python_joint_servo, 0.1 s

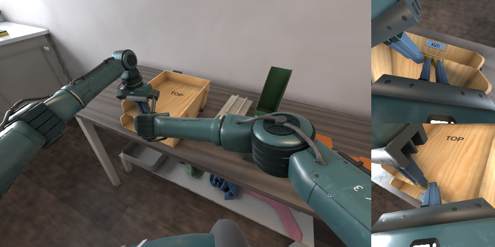R joints 81 -22 -109 53 -146 53 84, 573 234 75, 77 27 -58, 35 -94 2, 0. L joints 69 32 -55 55 75 -98 3, 586 271 81, -6 -22 -97, 24 94 -23, 13. Torso joints 344. Base. Head 12 42. Camera 110 17 498, 73 15 -67, 21 -98 0
right.servo_j([1.407, -0.385, -1.906, 0.921, -2.545, 0.923, 1.471])
right.gripper.move(0.000)
left.servo_j([1.199, 0.561, -0.955, 0.964, 1.309, -1.706, 0.049])
left.gripper.move(0.013)
torso.move(0.344)
base.move(0.000, 0.000, 0.000)
head.move(0.208, 0.731)

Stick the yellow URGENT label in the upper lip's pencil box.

right.servo_j([1.401, -0.388, -1.907, 0.913, -2.536, 0.919, 1.464])
left.servo_j([1.208, 0.565, -0.978, 0.970, 1.269, -1.701, 0.051])
